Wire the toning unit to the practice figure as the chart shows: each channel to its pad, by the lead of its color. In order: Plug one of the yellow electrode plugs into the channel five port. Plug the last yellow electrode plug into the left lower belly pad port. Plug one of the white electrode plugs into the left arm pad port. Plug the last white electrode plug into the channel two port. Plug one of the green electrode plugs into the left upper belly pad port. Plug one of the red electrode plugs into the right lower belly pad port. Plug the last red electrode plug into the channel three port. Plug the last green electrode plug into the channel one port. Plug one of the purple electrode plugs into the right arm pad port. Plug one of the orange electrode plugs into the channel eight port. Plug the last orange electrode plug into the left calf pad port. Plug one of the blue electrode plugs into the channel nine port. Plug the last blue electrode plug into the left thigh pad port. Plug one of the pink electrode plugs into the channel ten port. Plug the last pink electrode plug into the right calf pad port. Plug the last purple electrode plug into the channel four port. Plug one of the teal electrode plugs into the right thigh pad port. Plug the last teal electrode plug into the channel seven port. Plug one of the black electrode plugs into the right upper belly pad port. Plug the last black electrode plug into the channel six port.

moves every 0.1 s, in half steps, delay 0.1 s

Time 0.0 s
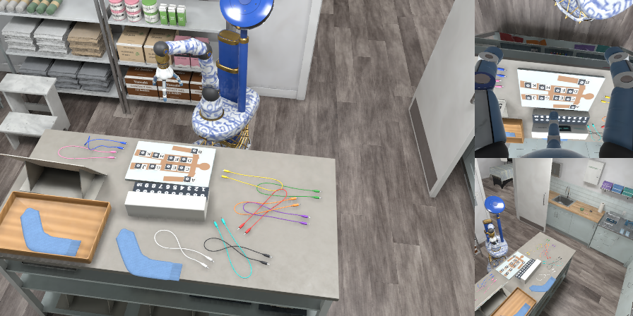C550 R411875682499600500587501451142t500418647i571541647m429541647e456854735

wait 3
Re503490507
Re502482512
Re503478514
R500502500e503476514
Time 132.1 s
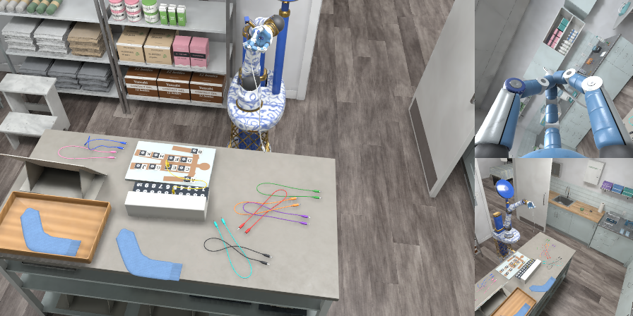C550 R517742592458483411493598484001t500495642i510501644m491501644e526806706

hold
hold
hold
hold
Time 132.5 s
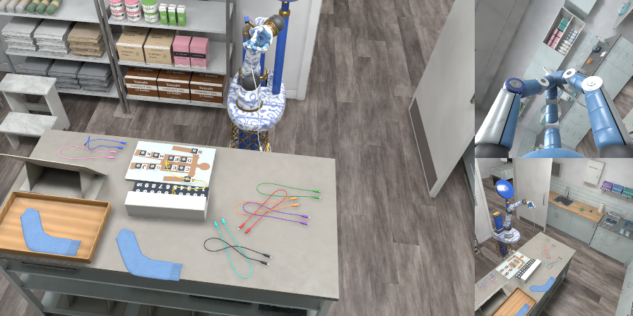C550 R517742592458483411493598484001t500495642i510501644m491501644e526806706

hold
hold
hold
hold
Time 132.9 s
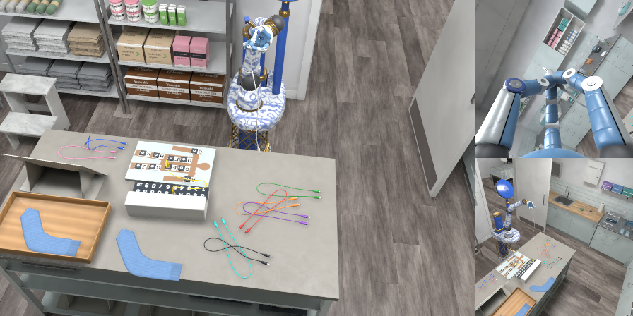C550 R517742592458483411493598484001t500495642i510501644m491501644e526806706

hold
hold
hold
hold
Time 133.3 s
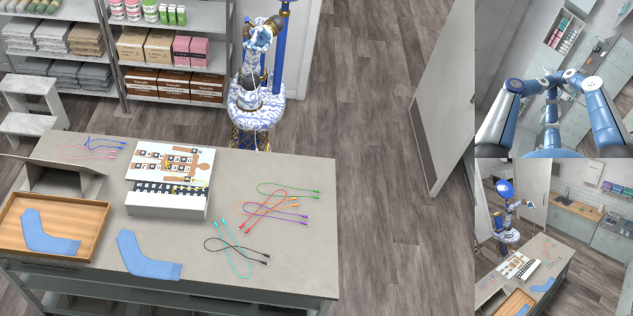C550 R517742592458483411493598484001t500495642i510501644m491501644e526806706

hold
hold
hold
hold
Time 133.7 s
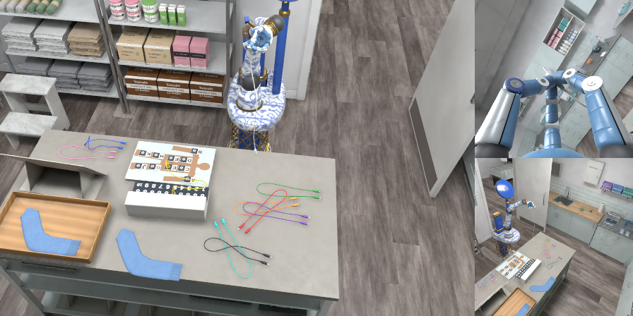C550 R517742592458483411493598484001t500495642i510501644m491501644e526806706

hold
hold
hold
hold
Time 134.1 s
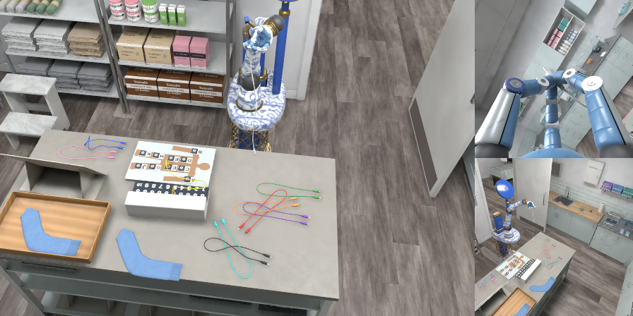C550 R517742592458483411493598484001t500495642i510501644m491501644e526806706

hold
hold
hold
hold
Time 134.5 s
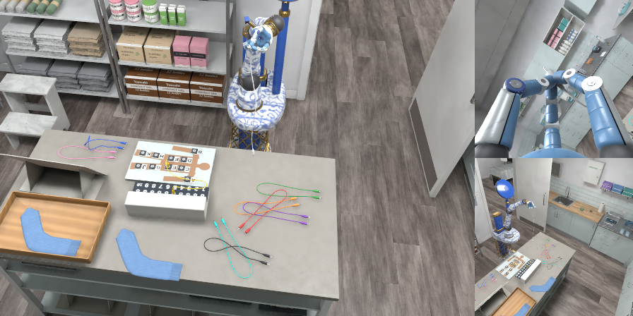C550 R517742592458483411493598484001t500495642i510501644m491501644e526806706

hold
hold
hold
hold
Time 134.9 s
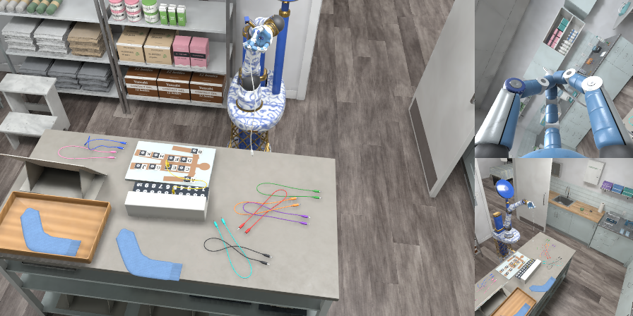C550 R517742592458483411493598484001t500495642i510501644m491501644e526806706

hold
hold
hold
hold
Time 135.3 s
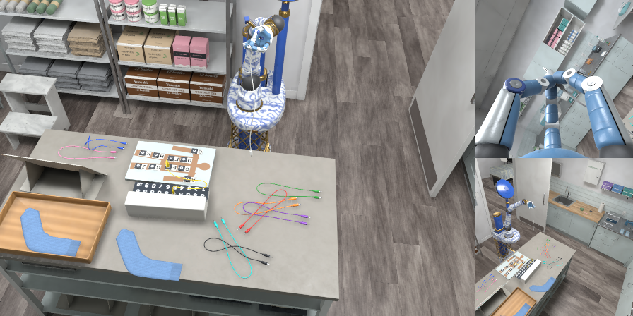C550 R517742592458483411493598484001t500495642i510501644m491501644e526806706

hold
hold
hold
hold
